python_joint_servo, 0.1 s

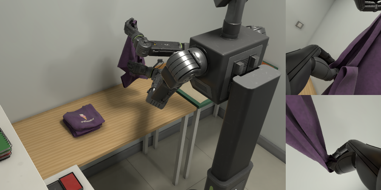R joints 58 -3 -71 75 -51 -78 -18, 648 27 540, 61 -72 34, 76 64 0, 0, tips 15 37 103, 16 49 106, 3 47 105, -10 41 102, -23 43 92. L joints 30 -3 -53 59 102 81 -8, 627 54 321, 100 -3 -8, -6 -94 -34, 0, tips 13 -34 103, 16 -47 105, 3 -46 104, -10 -42 103, -23 -44 92. Torso joints 940. Base. Camera -595 901 1181, 64 -49 -59, -59 -81 3
right.servo_j([1.016, -0.047, -1.238, 1.301, -0.892, -1.365, -0.308])
right.gripper.move(0.000)
right.move_thumb(0.015, 0.037, 0.103)
right.move_index(0.016, 0.049, 0.106)
right.move_middle(0.003, 0.047, 0.105)
right.move_ring(-0.010, 0.041, 0.102)
right.move_little(-0.023, 0.043, 0.092)
left.servo_j([0.525, -0.056, -0.926, 1.028, 1.783, 1.408, -0.146])
left.gripper.move(0.000)
left.move_thumb(0.013, -0.034, 0.103)
left.move_index(0.016, -0.047, 0.105)
left.move_middle(0.003, -0.046, 0.104)
left.move_ring(-0.010, -0.042, 0.103)
left.move_little(-0.023, -0.044, 0.092)
torso.move(0.940)
base.move(0.000, 0.000, 0.000)

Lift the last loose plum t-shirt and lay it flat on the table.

right.servo_j([1.008, -0.030, -1.220, 1.342, -0.859, -1.358, -0.323])
right.move_thumb(0.015, 0.052, 0.096)
right.move_index(0.016, 0.035, 0.101)
right.move_middle(0.004, 0.042, 0.103)
left.servo_j([0.483, 0.009, -0.920, 1.153, 1.814, 1.345, -0.154])
left.move_thumb(0.015, -0.050, 0.096)
left.move_index(0.016, -0.036, 0.100)
left.move_middle(0.003, -0.043, 0.102)
left.move_ring(-0.010, -0.043, 0.103)
